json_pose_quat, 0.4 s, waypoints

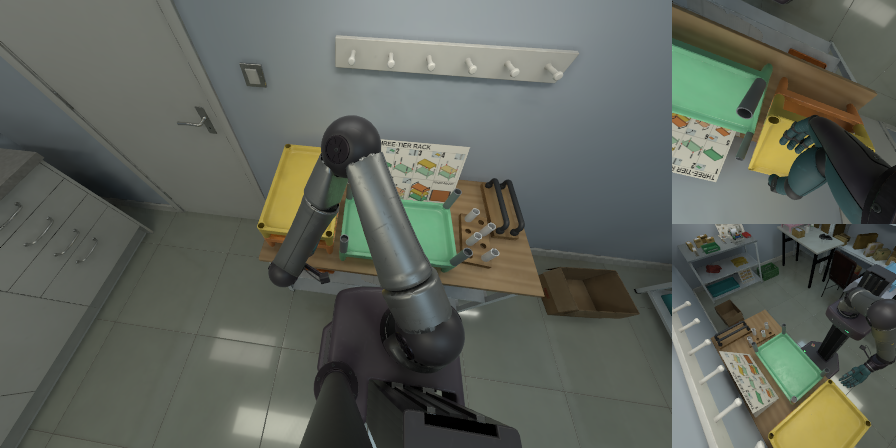R 353 269 277, 96 -26 -5, 0 17 -99, 48, tips 15 16 124, 21 78 126, 4 79 125, -12 79 122, -27 81 109. Base. Camera 7 165 958, 48 7 -88, 14 -99 0
{"arm": {"position": [0.353, 0.269, 0.277], "rotation": [0.464, -0.391, 0.608, -0.511], "gripper": 0.048, "thumb": [0.015, 0.016, 0.124], "index": [0.021, 0.078, 0.126], "middle": [0.004, 0.079, 0.125], "ring": [-0.012, 0.079, 0.122], "little": [-0.027, 0.081, 0.109]}, "base": [0.000, 0.000, 0.000]}

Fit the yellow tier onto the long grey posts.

{"arm": {"position": [0.325, 0.319, 0.195], "rotation": [0.493, -0.506, 0.503, -0.498], "index": [0.021, 0.079, 0.126], "middle": [0.004, 0.078, 0.125]}}
